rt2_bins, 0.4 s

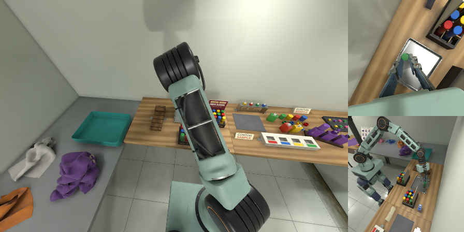R 628 98 90, 23 -22 -95, -70 -71 0, 21. Base. Camera -3 144 680, 65 7 -76, 11 -99 0

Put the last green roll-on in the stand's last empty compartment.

0 124 124 159 128 128 128 228 128 128 128
